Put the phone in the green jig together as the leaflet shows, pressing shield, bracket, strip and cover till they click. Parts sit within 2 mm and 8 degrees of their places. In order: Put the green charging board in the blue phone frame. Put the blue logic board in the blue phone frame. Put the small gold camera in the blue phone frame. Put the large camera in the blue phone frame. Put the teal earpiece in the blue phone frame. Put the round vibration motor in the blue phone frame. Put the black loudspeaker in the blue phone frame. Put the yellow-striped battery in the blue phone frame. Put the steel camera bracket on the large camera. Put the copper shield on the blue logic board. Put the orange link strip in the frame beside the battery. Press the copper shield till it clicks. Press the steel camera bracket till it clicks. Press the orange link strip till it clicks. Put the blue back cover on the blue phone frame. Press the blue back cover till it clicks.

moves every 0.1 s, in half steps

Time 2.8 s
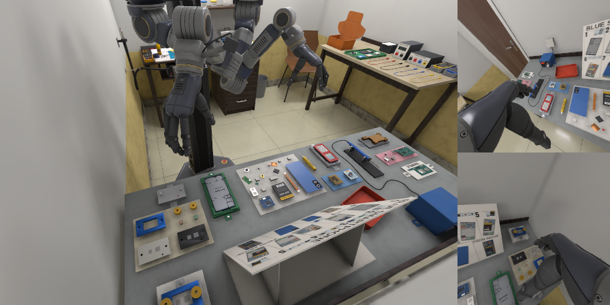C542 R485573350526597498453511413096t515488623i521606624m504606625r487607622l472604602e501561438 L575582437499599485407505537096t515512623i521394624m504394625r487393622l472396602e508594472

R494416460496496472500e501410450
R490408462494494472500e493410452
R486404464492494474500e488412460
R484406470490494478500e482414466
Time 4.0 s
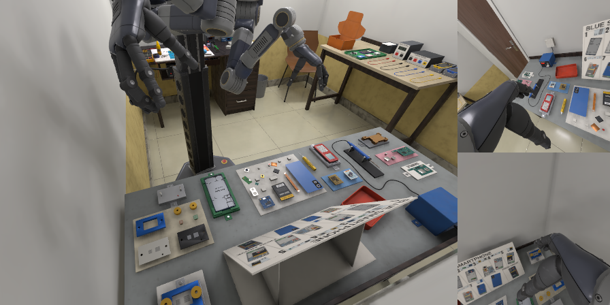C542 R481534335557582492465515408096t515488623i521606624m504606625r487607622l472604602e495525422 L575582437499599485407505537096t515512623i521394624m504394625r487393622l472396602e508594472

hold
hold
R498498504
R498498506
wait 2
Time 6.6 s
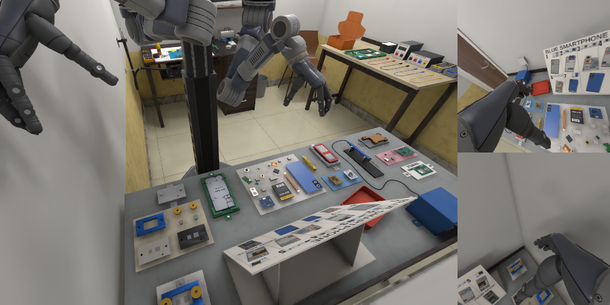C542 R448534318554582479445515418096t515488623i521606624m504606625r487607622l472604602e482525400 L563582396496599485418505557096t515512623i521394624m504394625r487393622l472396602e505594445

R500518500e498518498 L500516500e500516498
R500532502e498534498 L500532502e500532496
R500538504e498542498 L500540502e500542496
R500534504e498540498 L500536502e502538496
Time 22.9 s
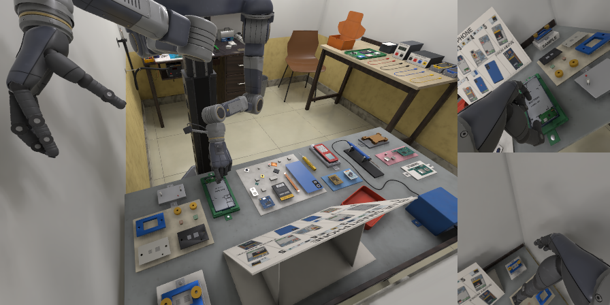C542 R448544318554582479445515418096t515488623i521606624m504606625r487607622l472604602e482535400 L492650382492599489469508595030t516484607i516423608m506457574r490460566l479461560e531622474

L556482481464494504500
L568488473464496502500
L576492467466496500500
L584496463478496496500
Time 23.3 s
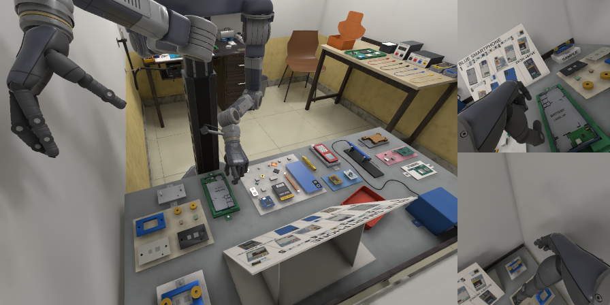C542 R448544318554582479445515418096t515488623i521606624m504606625r487607622l472604602e482535400 L508647374492593464466531589030t516484607i516422608m506457574r490460566l479461560e532624487

L590500459492496492500
L593504453508496492500
L591510451522496492500
L582518455530496492500
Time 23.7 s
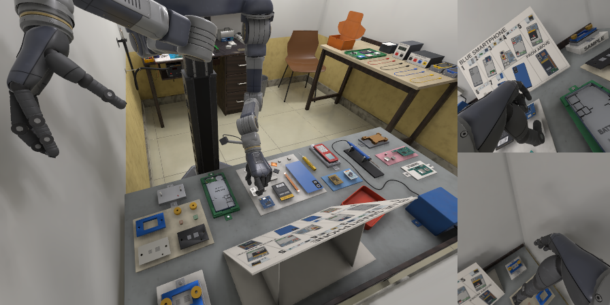C542 R448544318554582479445515418096t515488623i521606624m504606625r487607622l472604602e482535400 L528649364499596473466525591030t516484607i516422608m506457574r490460566l479461560e533623480

L570524463532498494500
L552528473530498498500
L534530482526496500500
L516526490518498498500
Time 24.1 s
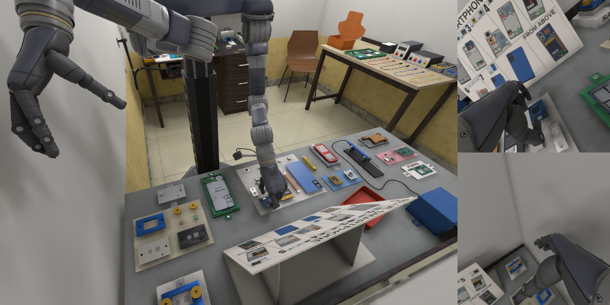C542 R448544318553582479445515418096t515488623i521606624m504606625r487607622l472604602e482535400 L539656359500600495464505593030t516484607i516422608m506457574r490460566l479461560e537619465

L504516498510500498500
L500508502
hold
hold
hold
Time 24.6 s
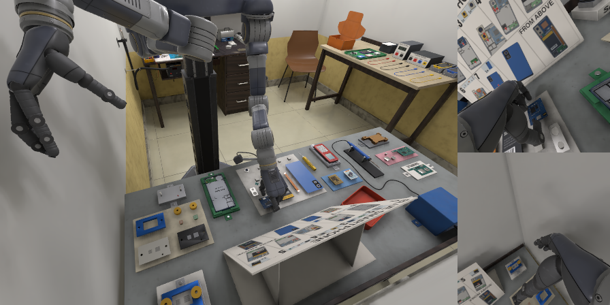C542 R448544318554582479445515418096t515488623i521606624m504606625r487607622l472604602e482535400 L539658359501600498464502593030t516484607i516422608m506457574r490460566l479461560e537619463

L498504502
L498508504500498500500
L498508504
L500504502
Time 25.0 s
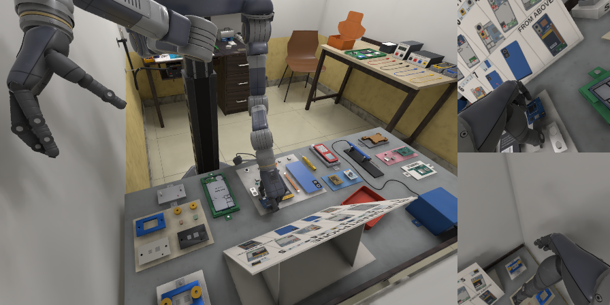C542 R448544318554582479445515418096t515488623i521606624m504606625r487607622l472604602e482535400 L539660359501600498463502593030t516484607i516422608m506457574r490460566l479461560e537619463

L500502502
hold
hold
Lt500498499i500504500
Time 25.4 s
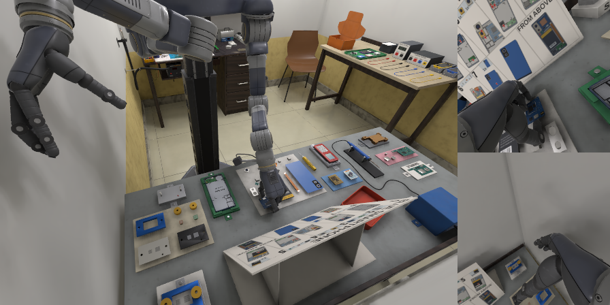C542 R448544318554582479445515418096t515488623i521606624m504606625r487607622l472604602e482535400 L539660359501600498463502593030t516484607i516422608m506457574r490460566l479461560e537619463

Lt501496499i501505500
Li501505500
Lt501495500i501505500
Lt500499500i500501500
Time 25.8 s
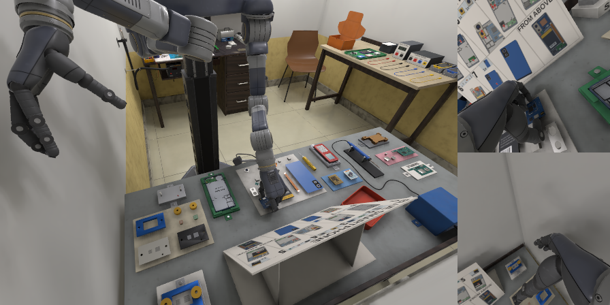C542 R448544318554582479445515418096t515488623i521606624m504606625r487607622l472604602e482535400 L539660359501600498463502593024t516481607i517427608m506457574r490460566l479461560e537619463

Lt500497499i500503499m500500498r500500498l500500498
Lt500497499m500500497r500500497l501500497
L500496502t500496499i500504499m500500497
L500490502m500500497r500500497l501499497
L500484502t501496500i501505499m500500497r500500497
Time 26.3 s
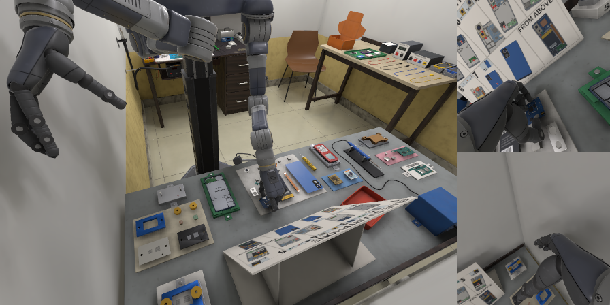C542 R448544318554582479445515418096t515488623i521606624m504606625r487607622l472604602e482535400 L539659359501600498463502593023t516480606i517428608m506457571r490460563l479461556e537619463

L500482502m500500497l500500498
L500488502m500500497r500500497l500500498
hold
L500498502t500496498m500500497r500499498l500499498
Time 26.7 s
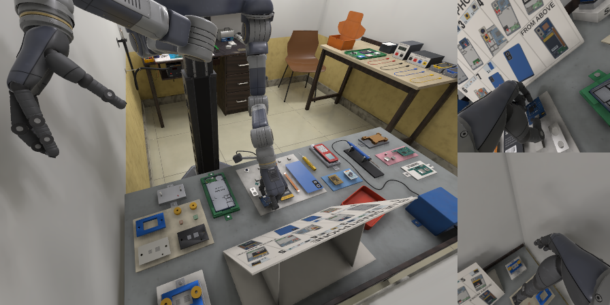C542 R448544318554582479445515418096t515488623i521606624m504606625r487607622l472604602e482535400 L539657359501600498463502593023t517480607i517428608m506457567r490460559l479460554e537619462

hold
L500496502498500500500
L498488504490500500500m500499499r499499499l500499499
L492480504482500500500
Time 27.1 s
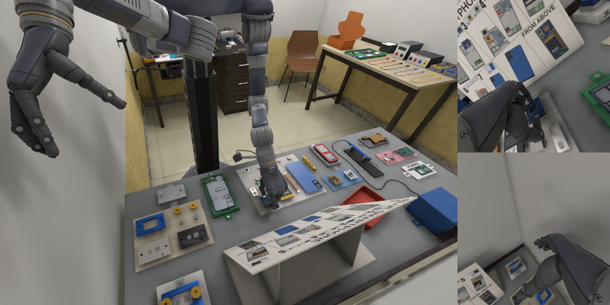C542 R448544318554582479445515418096t515488623i521606624m504606625r487607622l472604602e482535400 L538656359501600495463505593023t517479607i517428608m506456565r490459558l479459553e537619464

L478474504474502498500
L464472506468502500500
L450476505466502504500
L438480503468502504500
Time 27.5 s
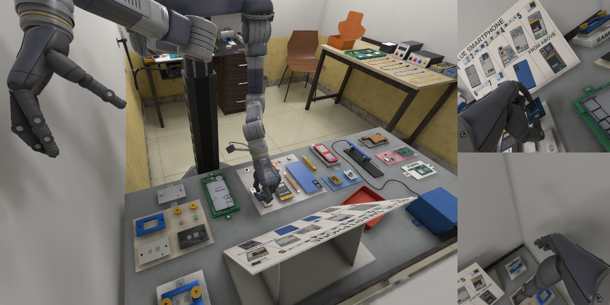C542 R448544318554582479445515418096t515488623i521606624m504606625r487607622l472604602e482535400 L531650359500596473464526590023t517479607i517428608m506456564r490459558l478458552e534622474

L424486499476504506500
L412492497484504508500
L410498495502502506500
L412504493518502500500
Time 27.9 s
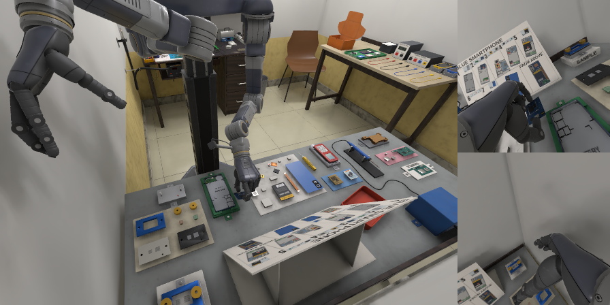C542 R448544318554582479445515418096t515488623i521606624m504606625r487607622l472604602e482535400 L513648358496593463465533587023t517479607i517428608m506456564r490459558l478458552e532622474

L422512491526500494500e489478422
L434520493530500490500
L454524496530498488500
L470526498524498488500
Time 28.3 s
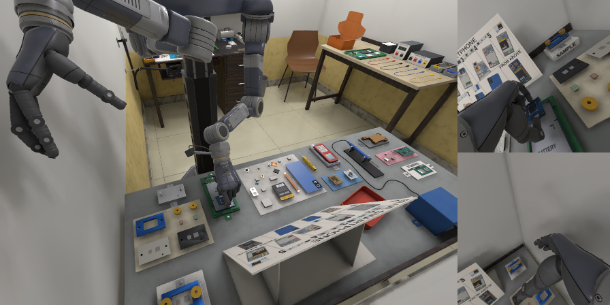C542 R448544318553582479445515418096t515488623i521606624m504606625r487607622l472604602e482535400 L498653356502599484466516593023t517479607i517428608m506456564r490459558l478458552e528617457

L486520500516500490500
L496512502508500494500
L500506502
hold
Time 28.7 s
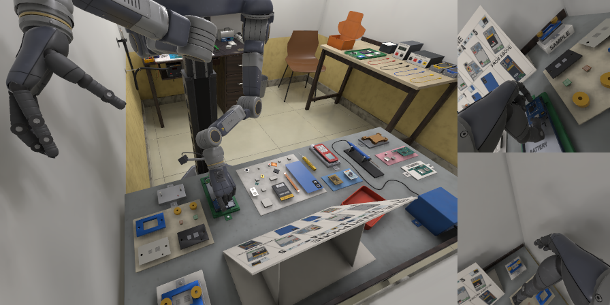C542 R448544318554582479445515418096t515488623i521606624m504606625r487607622l472604602e482535400 L496656356507599491466510593023t517479607i517428608m506456564r490459558l478458552e526614453

L502498502
hold
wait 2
L500502502502500500500t499497499i500504498r500499500
L500506504t499498499m500500501r500499501l501501501
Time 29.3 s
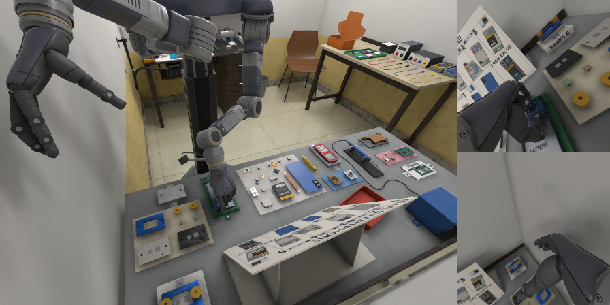C542 R448544318554582479445515418096t515488623i521606624m504606625r487607622l472604602e482535400 L496656356507599492466510593023t517479607i517428608m506456564r490459558l478458552e526614453

L500506504i500503499m500500502r500500502l501501502
Lt500499499i500502499
L500500502t500499500i500501500m500500499r500500499l500499500
Lt500501500i500499500l500500499
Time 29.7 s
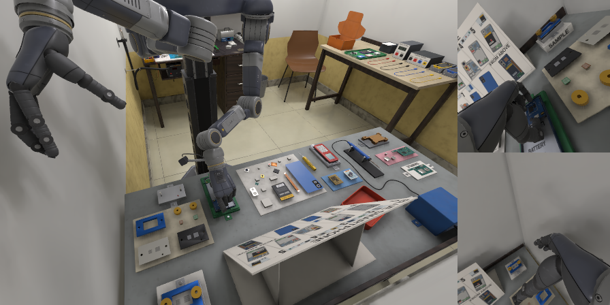C542 R448544318554582479445515418096t515488623i521606624m504606625r487607622l472604602e482535400 L496658357507599492466510594023t516479607i517428608m506456566r490458559l479459554e526614453

Lt500503500i500498500l500500499
Lt500504500i500496500l500500499
Lt499504501i499495500
Lm500500501r500500501l500500501
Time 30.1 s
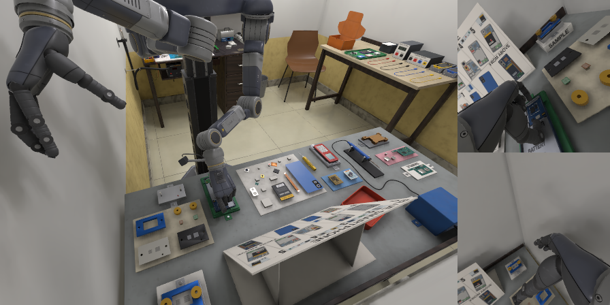C542 R448544318554582479445515418096t515488623i521606624m504606625r487607622l472604602e482535400 L496658356507599492466510594028t516483607i516425608m506456564r490458558l478459552e526614453

Lt500501500l500500501
Lm500501504r500500502l501501502
L502492502m500501504l501501502
L502486502m500500506r500500502l501501504
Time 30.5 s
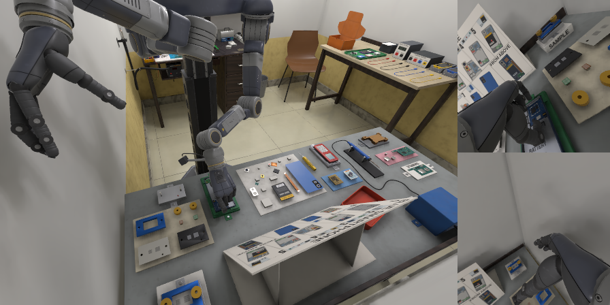C542 R448544318554582479445515418096t515488623i521606624m504606625r487607622l472604602e482535400 L496657356507599492466510594030t516484607i516422608m506457568r490458560l478460554e526614453

L500486502m500500505r500500502l500501504
L500488502m500500504l500501504
L500492502m500500503r500500502
Lr500500502
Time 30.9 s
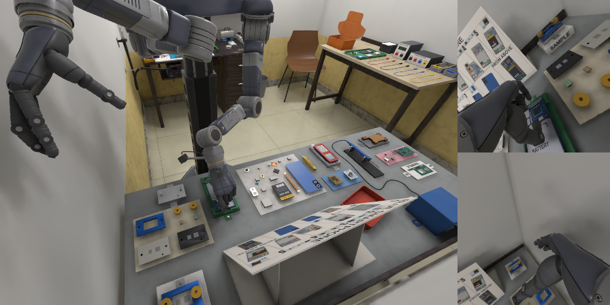C542 R448544318554582479445515418096t515488623i521606624m504606625r487607622l472604602e482535400 L496655356507599492466510594030t516484607i516422608m506456574r490458563l478461559e526614452

Lr500500502
Lr500500502l501500501
L502496504498502500500t500497500i500504500r500501503
L506488508492506504500t501488500i501511500
L512480514486510510500i501512500
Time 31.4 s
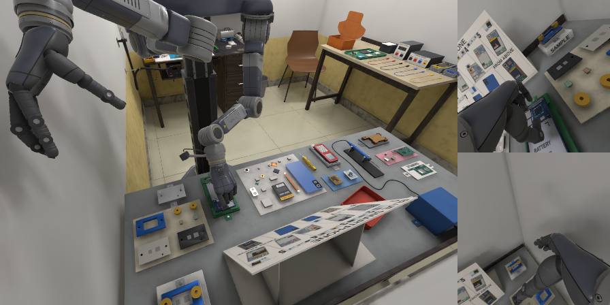C542 R448544318554582479445515418096t515488623i521606624m504606625r487607622l472604602e482535400 L497654357506599490468512594025t516481607i516426608m506456574r490459566l479461560e527615454

L530474526478516512500t501490500i501511500
L546472540472520510500t501495499i501505500
L563476557470520506500i501503500
L575484567472520502500t500500499i500501500
